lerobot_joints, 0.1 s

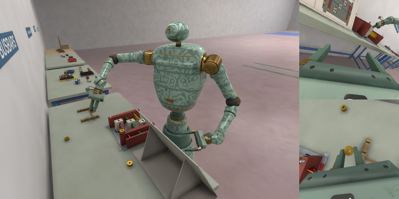R joints 87 78 -108 101 -126 40 21, 505 -448 954, 56 5 -83, 10 -99 0, 27. L joints -18 31 -11 87 -55 59 -124, 327 206 826, 58 -81 -7, -76 -57 33, 110. Torso joints 390. Base. Camera 1147 492 1532, -75 -51 -43, -55 83 -2
{"right_j1.pos": 87.1, "right_j2.pos": 77.9, "right_j3.pos": -107.7, "right_j4.pos": 100.8, "right_j5.pos": -125.9, "right_j6.pos": 40.3, "right_j7.pos": 20.8, "right_grip.pos": 25, "left_j1.pos": -17.8, "left_j2.pos": 31.2, "left_j3.pos": -11.1, "left_j4.pos": 86.9, "left_j5.pos": -55.4, "left_j6.pos": 58.8, "left_j7.pos": -124.1, "left_grip.pos": 100, "t1.pos": 389.8, "forward.pos": 0.0, "left.pos": 0.0, "turn_left.pos": 0.0}

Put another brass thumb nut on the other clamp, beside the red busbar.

{"right_j1.pos": 93.1, "right_j2.pos": 77.0, "right_j3.pos": -111.6, "right_j4.pos": 107.0, "right_j5.pos": -123.5, "right_j6.pos": 41.8, "right_j7.pos": 15.2, "right_grip.pos": 0, "left_j1.pos": -18.1, "left_j2.pos": 31.5, "left_j3.pos": -10.9, "left_j4.pos": 87.8, "left_j5.pos": -55.4, "left_j6.pos": 58.3, "left_j7.pos": -123.5, "left_grip.pos": 100, "t1.pos": 386.6, "forward.pos": 0.1, "left.pos": 0.1, "turn_left.pos": 0.0}
